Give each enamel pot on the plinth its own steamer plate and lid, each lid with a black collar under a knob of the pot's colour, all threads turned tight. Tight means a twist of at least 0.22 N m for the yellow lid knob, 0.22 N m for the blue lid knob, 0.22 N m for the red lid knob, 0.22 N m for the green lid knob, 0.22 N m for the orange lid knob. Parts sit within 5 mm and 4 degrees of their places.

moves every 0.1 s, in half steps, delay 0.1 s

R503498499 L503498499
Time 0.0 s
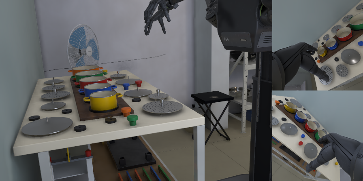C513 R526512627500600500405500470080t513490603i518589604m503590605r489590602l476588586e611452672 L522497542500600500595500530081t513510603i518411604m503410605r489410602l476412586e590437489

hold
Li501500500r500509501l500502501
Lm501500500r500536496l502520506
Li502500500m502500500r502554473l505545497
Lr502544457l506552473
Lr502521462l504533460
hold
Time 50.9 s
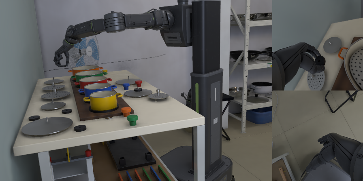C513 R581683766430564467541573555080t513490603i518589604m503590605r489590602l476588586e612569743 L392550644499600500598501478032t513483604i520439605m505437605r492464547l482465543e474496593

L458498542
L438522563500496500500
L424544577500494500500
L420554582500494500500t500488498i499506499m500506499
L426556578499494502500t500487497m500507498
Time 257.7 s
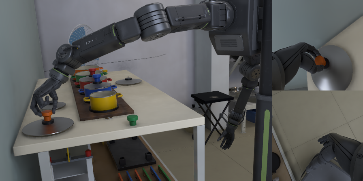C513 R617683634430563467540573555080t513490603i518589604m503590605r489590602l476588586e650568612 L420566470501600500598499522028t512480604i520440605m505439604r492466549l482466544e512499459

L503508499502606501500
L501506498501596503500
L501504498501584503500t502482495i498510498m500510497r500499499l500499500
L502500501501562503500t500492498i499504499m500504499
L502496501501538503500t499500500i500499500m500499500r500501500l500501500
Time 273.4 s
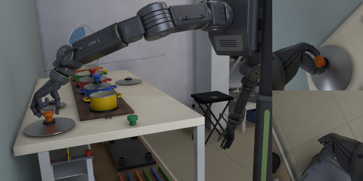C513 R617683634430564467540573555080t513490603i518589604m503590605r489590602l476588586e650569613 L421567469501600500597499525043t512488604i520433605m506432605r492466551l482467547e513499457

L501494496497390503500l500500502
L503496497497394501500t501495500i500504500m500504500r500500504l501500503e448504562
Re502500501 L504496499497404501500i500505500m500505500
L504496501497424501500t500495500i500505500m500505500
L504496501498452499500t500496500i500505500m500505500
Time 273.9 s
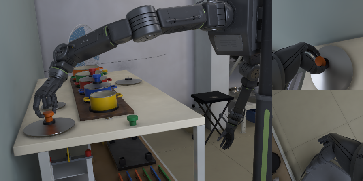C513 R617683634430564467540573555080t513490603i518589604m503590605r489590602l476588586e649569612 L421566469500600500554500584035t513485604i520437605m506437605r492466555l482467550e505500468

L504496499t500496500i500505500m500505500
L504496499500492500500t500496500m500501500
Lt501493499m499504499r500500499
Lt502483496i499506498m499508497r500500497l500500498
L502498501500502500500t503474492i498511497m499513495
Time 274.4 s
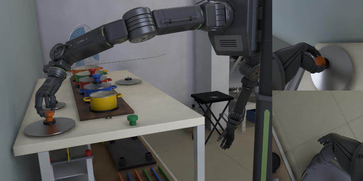C513 R617683634430564467540573555080t513490603i518589604m503590605r489590602l476588586e650569613 L421566469500600500541500591030t512483605i520441606m505439606r492466555l482467550e502500473

L502500501500518500500
L503500499500542500500t502475492i498513497m500514496r500500498l501500498
L503502499502568501500r500500498
L503504499502588501500r500500498l501500498
L502506501500600500500m500512496r499500498l500500498
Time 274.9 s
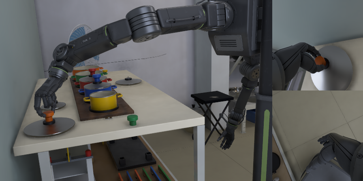C513 R617683634430563467540573555080t513490603i518589604m503590605r489590602l476588586e650568613 L421566469500600500563500578028t514481604i520442605m505440605r492466551l483467547e505500468

L502506501500604500500t500478493i499511497m500511496r499500498
L502508501500606500500t500479494i499510497m500510496r500500498l500500498
L504510501503608499500t499480495r500499498
L504510501500608500500l500499498
L504508501500606500500t501478493i498511497m500513496
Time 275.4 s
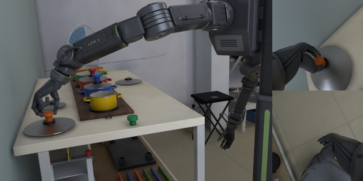C513 R617683634430563467540573555080t513490603i518589604m503590605r489590602l476588586e650568613 L421567470501600500600499506028t511481604i520441605m505439605r492465548l482466544e513499457

L503506499501596503500t503476492i498512497r500499499
L503504499501586503500t502479494i499511498m500512497
L503500499501562503500t501491498i500504499m501505499
L502496501501538503500t499500500i501500500m501500500r500501501
L503496499502500501500t499501500i500499500m500499500
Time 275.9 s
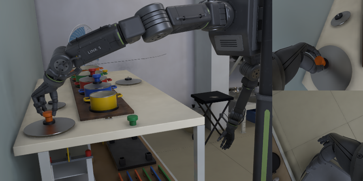C513 R617683634430563467540573555080t513490603i518589604m503590605r489590602l476588586e650569613 L421567469500600500589500455029t512481604i520441605m505439605r492465547l482466543e511500460

L503498497500466500500t499501500i500498500m500498500
L503498497500434500500t499501500i499497500m500497500
L501496498500412500500t500505500i499495500m500495500l500500501
L500494500499400502500t501505500i499494500m500494500r500500502l500500502
L498494499501394504500i500496500m500496500r500499504l500501502
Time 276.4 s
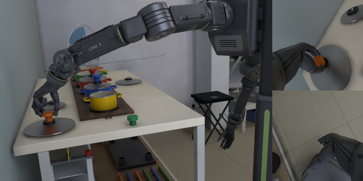C513 R617683634430564467540573555080t513490603i518589604m503590605r489590602l476588586e650569613 L422567469502600500599498488038t511485604i520436605m505434605r492466548l482466544e514499457

L498494499498392506500t501502500m501500500r500501505l500501505
L499494497499390504500
L499496497499390504500t501500500m500502500r500501503
L501496496499390502500t501498500i500501500r500500502l501500502e452510557
Re500500500 L503498499497400501500t501495500i500505500m500506500
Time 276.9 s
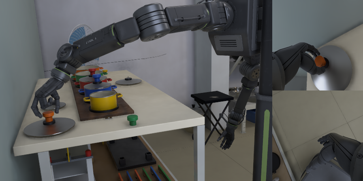C513 R617683634430564467540573555080t513490603i518589604m503590605r489590602l476588586e650569613 L421566469500600501580499560042t512488604i520433605m505433605r492467554l482467549e510499461

L504496501497412501500t500495500m500505500e452504564
L506496502498438499500t500496500i500505500m500505500
Lt500496500i500505500m500502500
Lt500496500m500499500
Lt500498500i500501500m500501500
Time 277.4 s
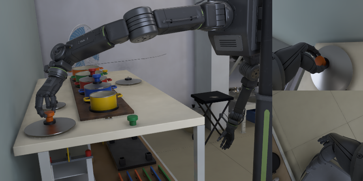C513 R617683634430564467540573555080t513490603i518589604m503590605r489590602l476588586e650569613 L421566469500600500542500591031t512483605i520440605m505438605r492466555l483467550e503500472

Lt501488498i499505499m500506499r500500499l500500499
Lt502479494i498510498m500511497r500500497l500500498
L502498501500508500500t503475492i498512497m500512496
L503500499499530502500l500500498
L503502499499554502500t502475492i499514496m499514496r500500498l500500498
L503502499500578500500m499513496r500500498
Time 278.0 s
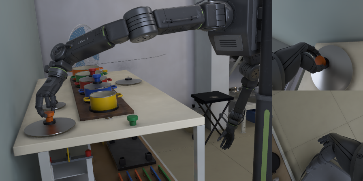C513 R617683634430564467540573555080t513490603i518589604m503590605r489590602l476588586e650568613 L421566469500600500550500587028t514480604i520440605m505440605r492466552l482467547e505500468

L502504501500594500500r500500498l500500498
L502506501500604500500t501476492m500512496r500500498
L502508501500606500500t501477493i498513497r500500498l500499498
L501508503500608500500t501478493i498512497m500511496r500500498
L503510503500608500500r500499498l500499498
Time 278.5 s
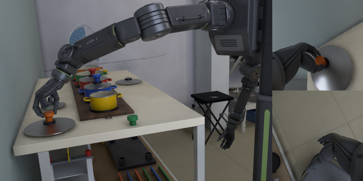C513 R617683634430563467540573555080t513490603i518589604m503590605r489590602l476588586e650568613 L421567469500600500593500536028t513480604i520440605m505440605r492466549l482466545e513499458

L504508501500608500500
L502506501500602500500t502477493i499513497m501513497l500499499
L501504498500592500500t502476492i499514496m501513496r499499499
L500502500501574503500t501485496i499509498m500508498
L502498501501550503500t500497500i499501500m499502500r500500501l500501500
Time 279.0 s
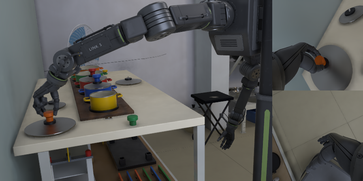C513 R617683634430563467540573555080t513490603i518589604m503590605r489590602l476588586e650569613 L422567469501600499596498471028t512480604i520440605m505439605r492465548l482465543e513499458

L502496501501520503500t500501500i499499500m499499500r501501501
L503496499500482500500i500498500m500498500
L503498497500450500500t500501500i500497500m500497500
L503498497500422500500t500501500i500497500m500497500
L501496498499406502500t500506500i500494500m500495500r500500502l500500501
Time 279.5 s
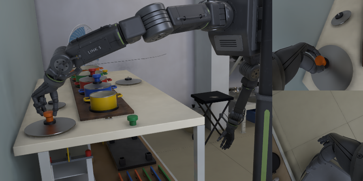C513 R617683634430564467540573555080t513490603i518589604m503590605r489590602l476588586e650569613 L422567469501600499593499463033t513483604i520438605m505437605r493466548l482466543e513499458

L499494502501396504500t500505500i500495500m500495500l501501504
L498492499501392504500i500497500m501498500r499500504
L498494499500390506500i499500500
L499494497499390504500i500501500
L499496497497390503500r500500502l500500501
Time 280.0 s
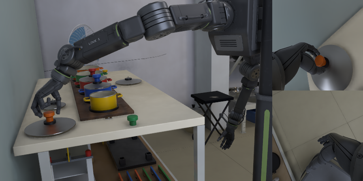C513 R617683634430564467540573555080t513490603i518589604m503590605r489590602l476588586e650569613 L422567469501600501594499533043t513488604i520433605m505433605r492466552l482467547e513498458

L501496498497394501500t500495500i500504500m500504500r500500503l500500503e451512561
Re502500501 L504498499497404501500i500505500m500510500r500500503
L506496502497424501500t500495500i500505500m500505500e459504556
L506496500498452499500t500496500i500505500m500505500
Lt500501500i500505500m499500500
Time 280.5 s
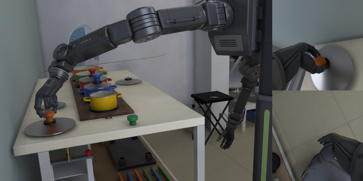C513 R617683634430564467540573555080t513490603i518589604m503590605r489590602l476588586e650569613 L422567468500600500547500588033t512484605i520438605m506439605r492466555l482467550e503500470

Lt500497500i500501500m500502500
Lt501486497i499504499m500506498r500500498l500500499
Lt502477494i499508498m500510497l500500498
Li499509498r500500497l501500498
Lt502478494i499512497m499513496l501500498
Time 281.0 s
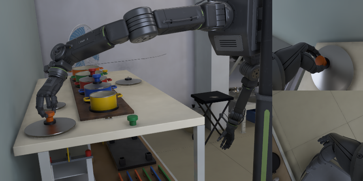C513 R617683634430564467540573555080t513490603i518589604m503590605r489590602l476588586e651569613 L422566468500600500541500591029t512482604i520440605m505440605r492466554l482467549e503500471

L502498501499508502500t502477494i499513497r500500498l501500498
L502500501500530500500t502477493r500500498l500500498
L503500499500554500500t502476493r500500498l500500498
L501502498500578500500t502477493i499511497r500500498l500500498
L501504498500594500500r500500498
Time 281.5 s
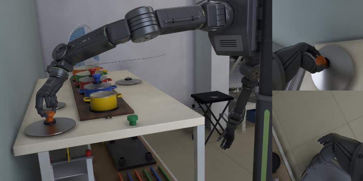C513 R617683634430563467540573555080t513490603i518589604m503590605r489590602l476588586e651568613 L422566468500600499553500585028t513482604i520441605m504442605r492466551l482467546e505500468

L500506500502604501500t501478493i498510497m500510496r500500498l500499498
L500506500502608501500t501479494r500499498
L502508501502608501500
L502508501500606500500t501476493i499512497m501512496l500499499
L501508503500604500500t501476492i499513497r499499499
